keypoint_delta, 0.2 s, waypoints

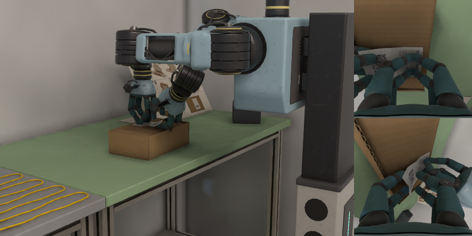R -51 311 1511, -39 65 65, -59 -72 37, 18, tips 19 -21 131, 19 13 129, -19 12 129, -19 -15 130. L -112 328 1562, -1 100 0, -84 0 54, 0, tips 19 4 129, 19 -5 130, -19 -6 130, -19 3 129. Base. Camera 417, 0 20 98, 100 0 0

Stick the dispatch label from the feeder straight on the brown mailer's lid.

R499500499505503499499497503t499506501i500506501m500506501r500503501 L499510501500501498500501499t500478486i500534475m500533476r500468476 B500500500
